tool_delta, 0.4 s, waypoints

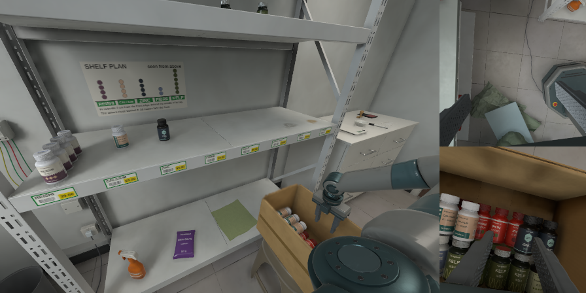R 488 665 493, 17 98 5, 51 -4 -86, 59. L -711 2 -101, 0 100 0, 76 0 64, 128. Base. Head -40 28. Camera 1107, 0 46 89, 100 0 0

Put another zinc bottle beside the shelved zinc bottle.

R517542548491496509500 L500499500500500500500 B500501500
